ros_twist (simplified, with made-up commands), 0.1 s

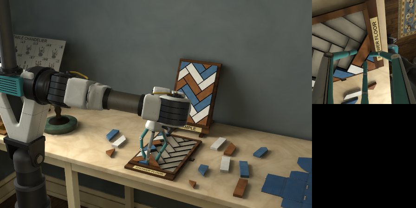R 360 -362 34, -11 11 -99, -71 68 16, 41, tips 0 -33 199, 18 15 197, -18 15 197. Base. Camera -964 -1072 916, 82 42 -38, 46 -89 0

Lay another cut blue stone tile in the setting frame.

twist: {linear: {x: 0.005, y: 0.013, z: 0.044}, angular: {x: 0.00, y: 0.00, z: 0.00}}
gripper: {position: 0.065}
thumb: {thumb_x: 0.000, thumb_y: -0.057, thumb_z: 0.000}
index: {index_x: 0.069, index_y: 0.024, index_z: 0.010}
middle: {middle_x: -0.071, middle_y: 0.023, middle_z: 0.010}
cmd_vel: {linear: {x: 0.000, y: 0.000}, angular: {z: 0.00}}
